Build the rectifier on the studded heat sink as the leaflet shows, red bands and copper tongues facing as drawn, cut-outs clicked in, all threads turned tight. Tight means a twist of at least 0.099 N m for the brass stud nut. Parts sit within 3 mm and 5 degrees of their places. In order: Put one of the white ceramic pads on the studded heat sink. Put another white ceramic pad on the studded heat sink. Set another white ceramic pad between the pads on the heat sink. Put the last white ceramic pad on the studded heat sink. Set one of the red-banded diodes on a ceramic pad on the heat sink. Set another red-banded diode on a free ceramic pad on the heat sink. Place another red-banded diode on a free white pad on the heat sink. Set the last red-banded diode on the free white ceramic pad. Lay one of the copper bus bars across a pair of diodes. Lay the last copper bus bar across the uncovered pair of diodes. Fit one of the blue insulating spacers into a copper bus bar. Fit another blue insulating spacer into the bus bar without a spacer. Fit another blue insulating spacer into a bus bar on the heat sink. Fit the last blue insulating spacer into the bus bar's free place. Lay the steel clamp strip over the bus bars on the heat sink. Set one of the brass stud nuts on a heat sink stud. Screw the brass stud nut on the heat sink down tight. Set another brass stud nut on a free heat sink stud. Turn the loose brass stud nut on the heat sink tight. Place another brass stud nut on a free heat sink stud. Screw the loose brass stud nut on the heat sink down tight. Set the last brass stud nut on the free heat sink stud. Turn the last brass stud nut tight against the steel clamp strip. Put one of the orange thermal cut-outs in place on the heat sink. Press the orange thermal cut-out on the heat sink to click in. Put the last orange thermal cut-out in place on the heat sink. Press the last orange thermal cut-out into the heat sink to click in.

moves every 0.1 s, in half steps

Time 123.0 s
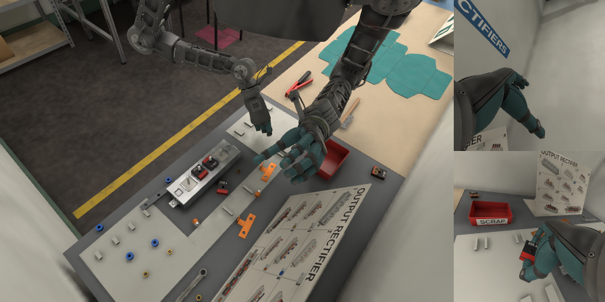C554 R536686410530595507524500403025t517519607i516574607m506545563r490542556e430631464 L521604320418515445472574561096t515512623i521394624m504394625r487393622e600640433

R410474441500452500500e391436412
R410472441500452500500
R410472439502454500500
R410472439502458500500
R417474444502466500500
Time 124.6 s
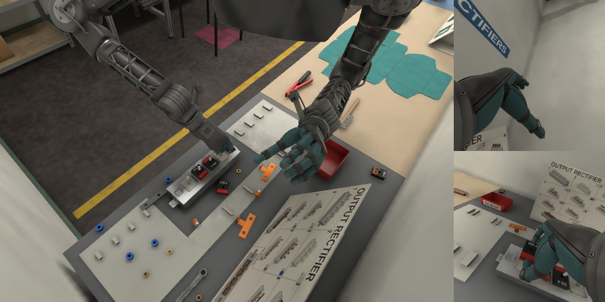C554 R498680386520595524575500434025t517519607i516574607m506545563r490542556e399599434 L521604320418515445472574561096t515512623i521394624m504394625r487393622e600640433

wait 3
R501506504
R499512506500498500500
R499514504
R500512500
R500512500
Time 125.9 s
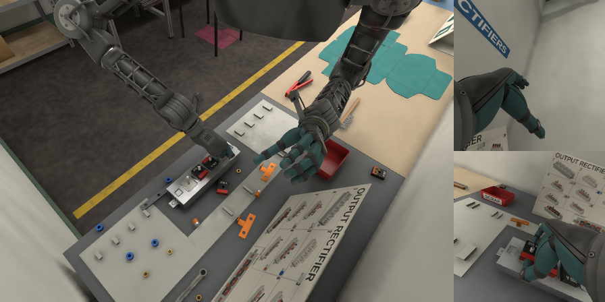C554 R498689387520595524576500435025t517519607i516574607m506545563r490542556e401603433 L521604320418515445472574561096t515512623i521394624m504394625r487393622e600640433

R500522500
R500514500t499507498i501493498e503502493
Rt501502500i501497500e501498494
Rt501499500i500501500r500499500
Rt500497501i499503500
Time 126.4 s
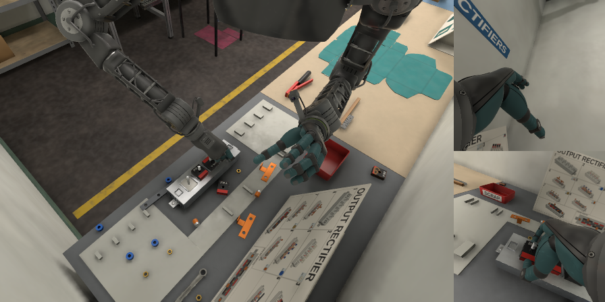C554 R498693387520595524576500435025t516519607i517574608m506545563r490543556e402604431 L521604320418515445472574561096t515512623i521394624m504394625r487393622e600640433

Rt500495503i499505501
Rt499494504i499506503m500499505r500498504
Rt499496502i499504503m500498507r500498506
Rm500499509r500498506
Rm500500506r500499506
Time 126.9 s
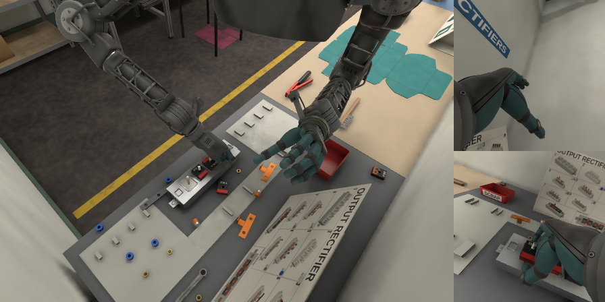C554 R498693387520595524576500435034t515513610i515581611m506543570r490540561e402604431 L521604320418515445472574561096t515512623i521394624m504394625r487393622e600640433

Rm500501504r500500504
hold
Rr500501502
Rm500500501r500500501
R500498500
R500486500
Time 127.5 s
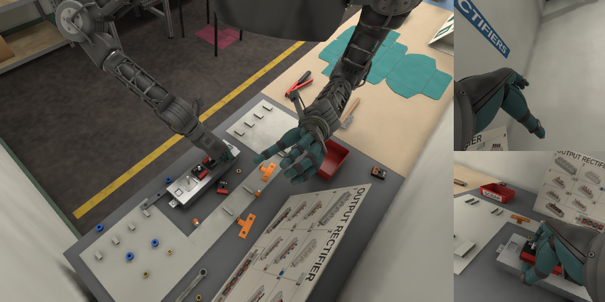C554 R498692387520595524576500435034t515513610i515581611m506544574r490540566e402604431 L521604320418515445472574561096t515512623i521394624m504394625r487393622e600640433

R502470498498498500500
R502458486498488500500
R505452471498474502500
R508456456496458503500
R509464450496448503500
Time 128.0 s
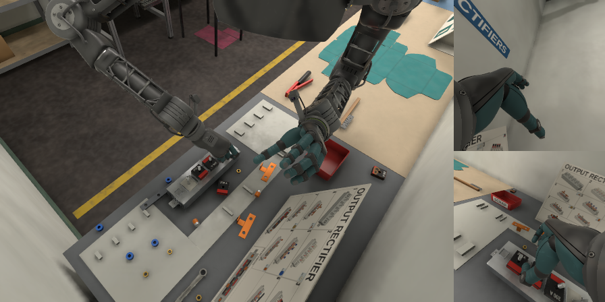C554 R499682380513596525589500454034t515513610i515581611m506544574r490540566e401598423 L521604320418515445472574561096t515512623i521394624m504394625r487393622e600640433

R509468450496442503500
R508470454494440501500
R509472458494438501500
R507474460494438501500
R509478458494440499500
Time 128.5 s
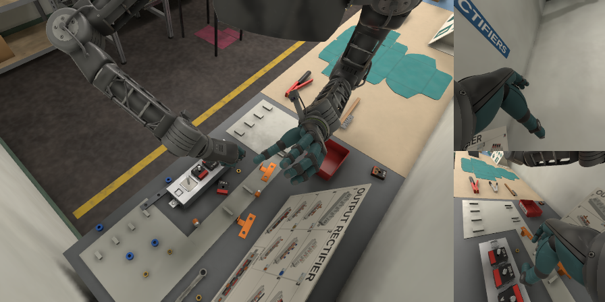C554 R500674368498597523600500509034t515513610i515581611m506544574r490540566e410597404 L521604320418515445472574561096t515512623i521394624m504394625r487393622e600640433

R507486458494440499500
R508504462496438499500e558502435
R506522466496440499500e561504441
R504536479494440499500
R503546491494440499500
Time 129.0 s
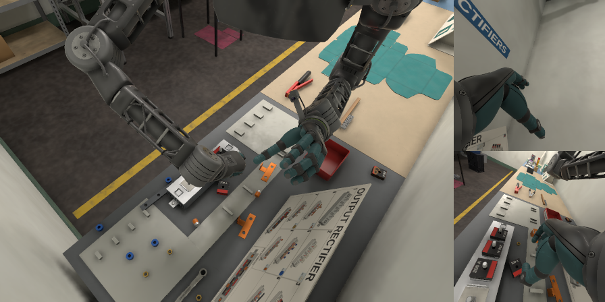C554 R501679360489598515579500561034t515513610i515581611m506544574r490540566e425599389 L521604320418515445472574561096t515512623i521394624m504394625r487393622e600640433

R502552500495440497500
R500554502495440497500
R500552502495444497500
R500548502497452496500e547510481
R500542502497462496500
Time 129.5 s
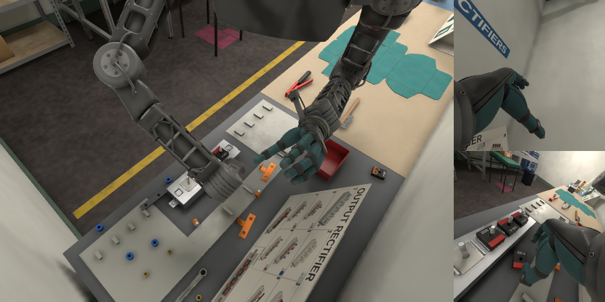C554 R501692360488599506540499592034t515513610i515581611m506544574r490540566e439604382 L521604320418515445472574561096t515512623i521394624m504394625r487393622e600640433

R500532500498472498500
R498524500500482500500
R500518500500490500500
R500512500
R500510500
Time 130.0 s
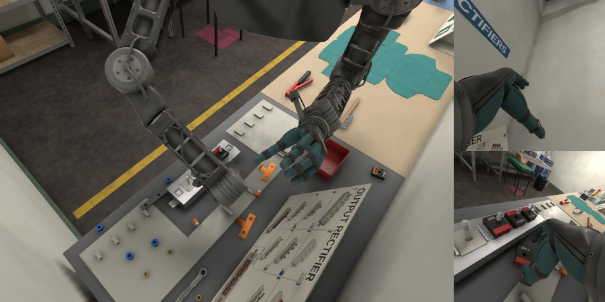C554 R501698359488599504529500596034t515513610i515581611m506544574r490540566e445606381 L521604320418515445472574561096t515512623i521394624m504394625r487393622e600640433

R500506500
hold
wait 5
R498506498
R497512496
R497520496
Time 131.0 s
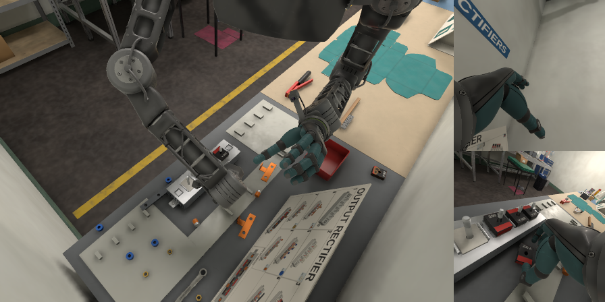C554 R501699359488599504529500596034t515513610i515581611m506544574r490540566e446607381 L521604320418515445472574561096t515512623i521394624m504394625r487393622e600640433

R500524498
R500520498
R500512500
R498506500
hold
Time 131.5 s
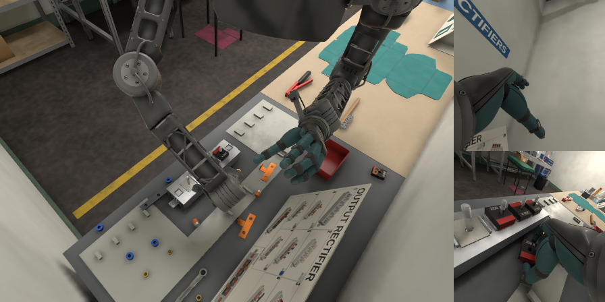C554 R501704359488599504529500596034t515513610i515581611m506544574r490540566e448609382 L521604320418515445472574561096t515512623i521394624m504394625r487393622e600640433

R500500500
Rt501505497i501495497
hold
Ri501495497
Rt501503499i501497499
Rt501505500i501495500
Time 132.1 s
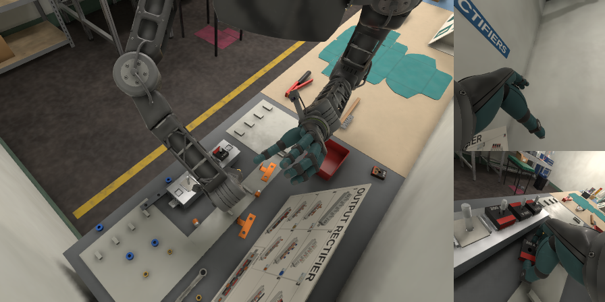C554 R501704359488599504529500596027t516518607i516576608m506544574r490540566e448609382 L521604320418515445472574561096t515512623i521394624m504394625r487393622e600640433

Rt500501500i500499500
Rt500504499i500497499m500500499r500500499
Rt500507498i501493497m500500497r500500497
Rt500510497i501490496
Ri501491497m500500497r500500497
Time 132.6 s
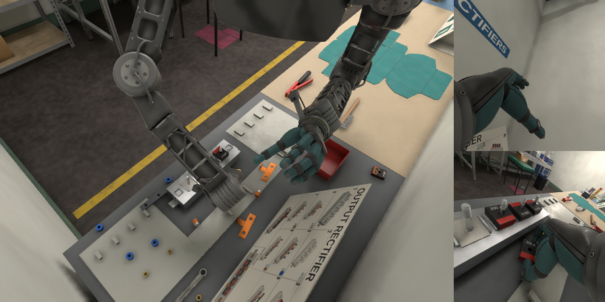C554 R501704359488599504529500596024t516520606i516574607m506544572r490540564e448609382 L521604320418515445472574561096t515512623i521394624m504394625r487393622e600640433

Ri502490497m500500497r500500497
Rm500500497
Rm500500497r500500497
R500498500i501490497m500500497r500501497
R500490500
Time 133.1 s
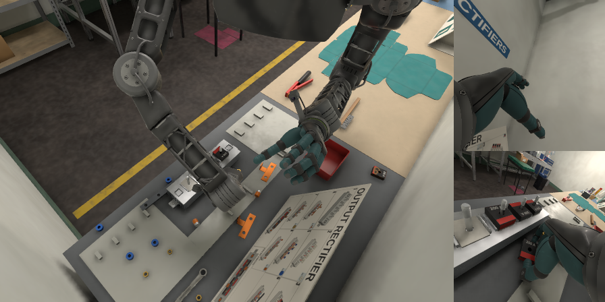C554 R501704359488599504529500596024t516520606i517574607m506544567r490540559e448609382 L521604320418515445472574561096t515512623i521394624m504394625r487393622e600640433

R500478500500498500500m500500497r500501497
R500462500500496500500
R496448499500490500500e478470488
R486434498500474500500t501509498m500501498r500501499e476458482
R474428501500458500500e478454481
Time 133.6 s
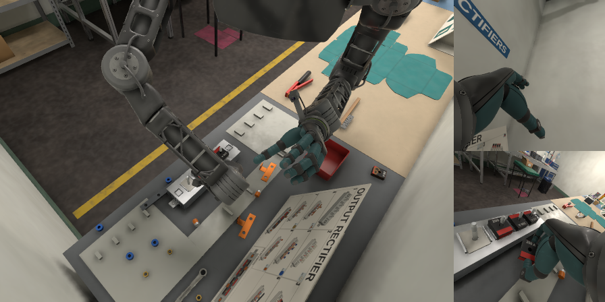C554 R500692359488599502519500598024t516520606i516574607m506544564r490542556e443603380 L521604320418515445472574561096t515512623i521394624m504394625r487393622e600640433

R456436504500446500500e473452486
R444446504500440500500
R436452503500438502500
R433458502500438502500
R433462502500442502500
